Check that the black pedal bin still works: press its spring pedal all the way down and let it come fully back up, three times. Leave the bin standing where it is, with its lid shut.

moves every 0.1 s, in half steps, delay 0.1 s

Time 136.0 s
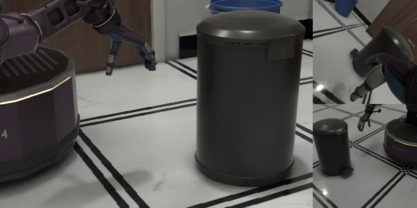C521 R483589543500600500589500546080t513490603i518589604m503590605r489590602l476588586e421556480

hold
Rt506503501i500503499m500501500
Rt531522501i501508497m500508499r500503499
Rt549548489i503521488m500521494r499511496l498504498
Rt543570472i504526481m500528489r497524487l495508494
Rt510575460i504523481m500525486r496526483l492513488
R500500500t488554469m500518487l492512488
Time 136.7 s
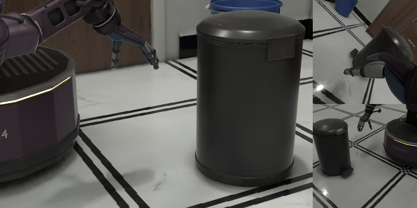C521 R483589543500600500589500546064t562532595i520607594m503609600r488602598l475590584e421556480

Ri501504496m500508493l495506494
Rt489509496i501502498m501501499r500502498l497503497
Rt493499505i501495505m501479513r500490508l499499501
Rt492491511i502485512m501432512r503449517l502479511
Rt487486513i502479515m501412478r505417493l510443505
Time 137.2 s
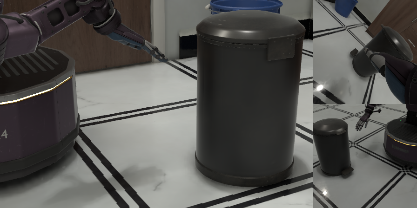C521 R483589543500600500589500546021t549584566i523617586m504621593r486618586l467600576e420556480

Rt482485510i502486509m500435454r506427458l514435476
Rt485489505i500490505m501473457r503463449l510456458
Rt491495502i499494503l506486467
Rt498498500i499495502m500500494
Rt500498500m500501495l501501496
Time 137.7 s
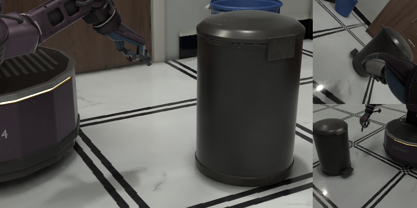C521 R483589543500600500589500546000t528567579i524595601m505533559r492532552l481530550e420556480

R504506511500506500500t500498500l500501497e514502502
R511518528500514500500m500500498l500500498e536508508
R519532543499522502500l500500499e556518522
R526542552499528502500e565534540
R528540553500530500500e561540549
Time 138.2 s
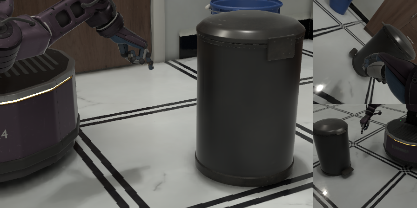C521 R485593548499600500593500537000t528566579i524592602m505534554r492532550l482531546e427558483

R523534549502526501500e564518537
R520530545502522501500e592474520
R519528540502520501500e612442512
R517524530499518502500e608432514
R514522522499516502500e595432524
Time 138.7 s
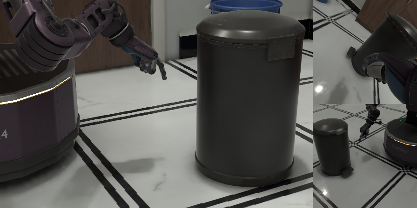C521 R491602561499600501599501515000t528566579i524592602m505534554r492532550l482531546e450558491

R514522522501514503500e586438533
R514522522501516503500e579444543
R516524527501518503500e578448560
R522526533499520502500e574456573
R526532534499524502500e564470579
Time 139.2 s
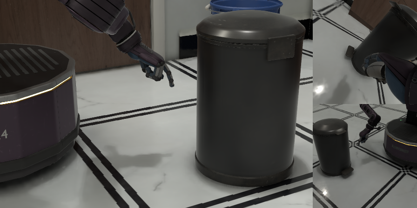C521 R495608568498600501600502499000t528566579i524592602m505534554r492532550l482531546e472543502

R532536540499528502500e550488586
R537542547499532502500e538504592
R538544549499532502500e530508594
R538546549499534502500e524508598
R541546549500534500500e515510598
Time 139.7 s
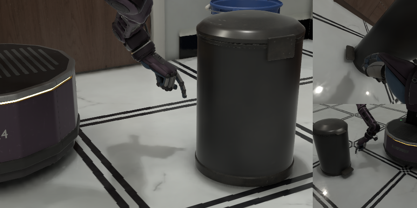C521 R504619579496600502596504473000t528566579i524592602m505534554r492532550l482531546e485540526

R545546546500534500500e507514597
R545546544500534500500e496524591
R544544543500532500500
R535536533500526500500
R526524524500520500500
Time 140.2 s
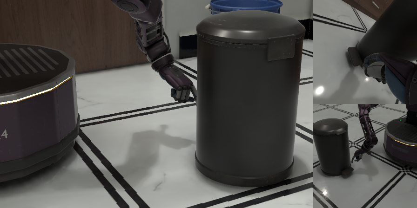C521 R516631591496600503583505445000t528566579i524592602m505534554r492532550l482531546e485545550

R514512511
hold
hold
hold
R500498500500502500500
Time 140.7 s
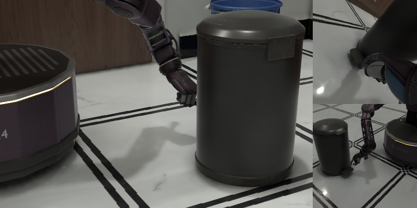C521 R519635594496600503578505438000t528566579i524592602m505534554r492532550l482531546e483549557

hold
R502514496500498500500
R508540488503494499500
R511550487
R506542492501498498500
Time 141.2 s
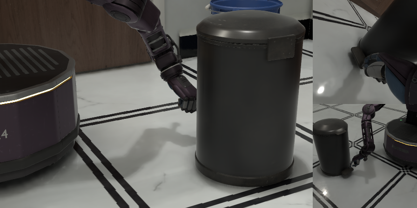C521 R520640593496600504579506439000t528566579i524592602m505534554r492532550l482531546e481552557

R501532498
R500530500
R496540498
R495546496i502497501
R496548494
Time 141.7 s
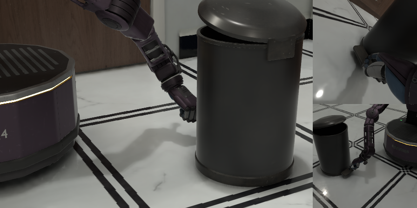C521 R521647593500600503579502439000t528566579i522597600m505534554r492532550l482531546e477557562

R496548494i503496502
R494540495
R494528495i504495502
Ri504493503
Ri504492503
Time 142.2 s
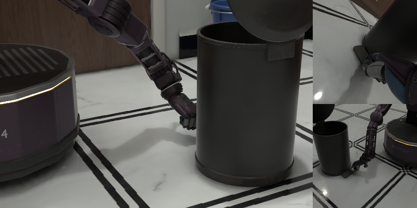C521 R522652593501600502579500439000t528566579i522597600m505534554r492532550l482531546e471563568

hold
Ri505491503
R495508493
R494486495
R495464497i504491503e545458457
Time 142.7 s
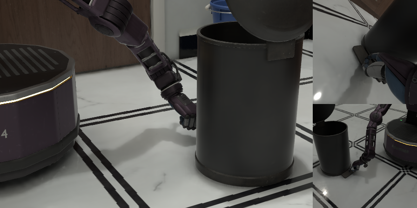C521 R522651592501600502579501439000t528566579i525595601m505534554r492532550l482531546e471562567

R498446499i501493503
R499446497i501495502
R498460499i501497501
Ri498504499
R501504498i497507498
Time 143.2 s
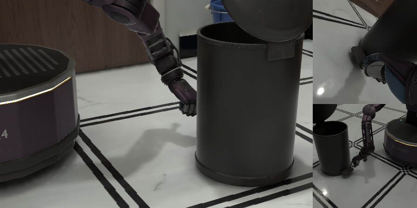C521 R521640592497600504579505439000t528566579i528585604m505534554r492532550l482531546e481553557

R500522500
R500528500
R500530500i499501499
R500530500i499501499
R500528500
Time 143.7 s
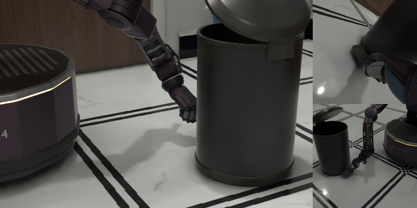C521 R521646592496600504579505439000t528566579i525592602m505534554r492532550l482531546e478556560

R496534498
R497540496
R496540494
R495532493504500506500
Ri503498501
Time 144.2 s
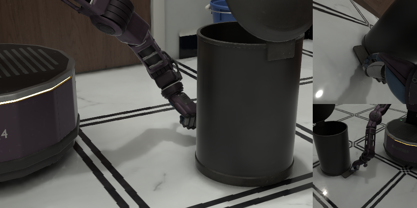C521 R522651593500600503579502439000t528566579i522594601m505534554r492532550l482531546e472561566

hold
hold
R496498494i504498502
R496476494
R499454497i503497502e541458460
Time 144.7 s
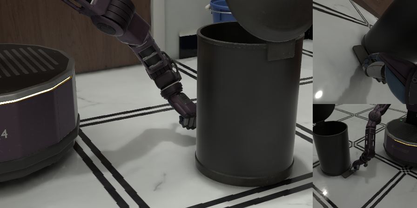C521 R521651592499600503579502439000t528566579i525593602m505534554r492532550l482531546e473561565

R500444500i502500500e539452465
R498454499i501499500
R498470499i499501499
R500492500i498500500
R500512500
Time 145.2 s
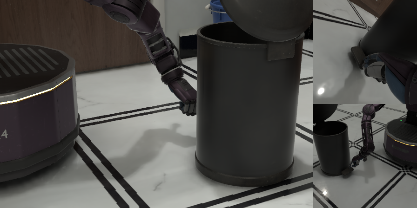C521 R521640592497600505579505439000t528566579i526592602m505534554r492532550l482531546e481552557

R499526502i499500500
R500530500
R500530500i499501499
R500528500
R498530499i499500500
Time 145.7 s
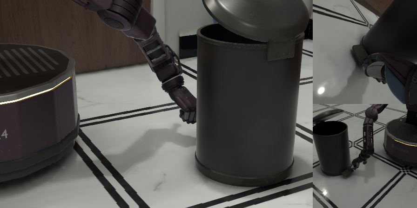C521 R521647593497600504579505439000t528566579i524593601m505534554r492532550l482531546e477557561

R497538496
R495540496i502498501
R496538494
Ri503497501
hold
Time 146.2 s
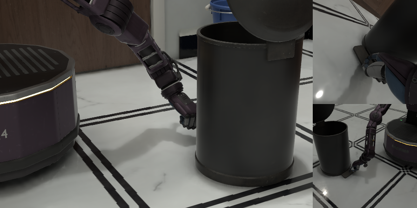C521 R522651593500600503579502439000t528566579i521595601m505534554r492532550l482531546e472562566

R495520493
hold
Ri504496502
R495516493
R495498493i505496502
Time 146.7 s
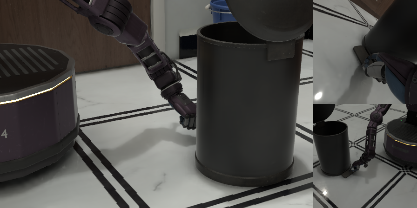C521 R522651593501600502579500439000t528566579i521595601m505534554r492532550l482531546e471562567

R496478494i505495502
R499454497i504494502
R498440499i501496502e544448459
R487444500506496505500i501498501
R474448503509494509500i498501500
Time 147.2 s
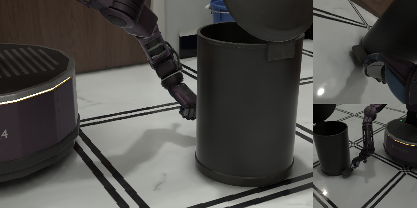C521 R521642592497600505580505440000t528566579i527589603m505534554r492532550l482531546e479555559

R462442506513492511500i497503499
R453436506515488510500
R450436507515488510500
R448438506516488512500
R448440506516488512500i500501499e512462452
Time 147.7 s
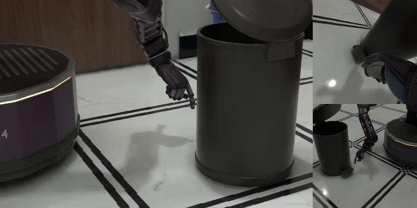C521 R509627594488598516584519449000t528566579i524592603m505534554r492532550l482531546e486544544

R448444506517488510500e508464455
R447450508517488510500
R450454507514488511500
R460464505513490511500
R469476505510492507500
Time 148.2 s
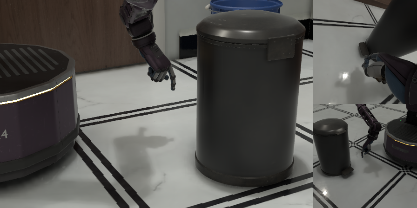C521 R496613596477593528586533462000t528566579i525592602m505534554r492532550l482531546e488536533

R483488503
hold
hold
hold
hold
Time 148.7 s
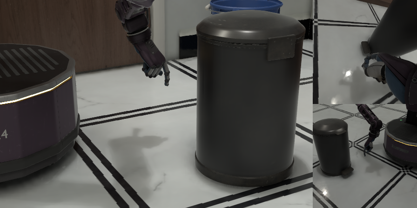C521 R493611597474591531586536465000t528566579i525592602m505534554r492532550l482531546e488535530

hold
hold
hold
hold
hold
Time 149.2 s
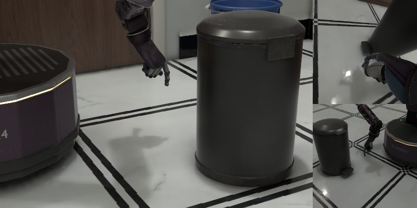C521 R493611597474591531586537465000t528566579i525592602m505534554r492532550l482531546e488535530

done
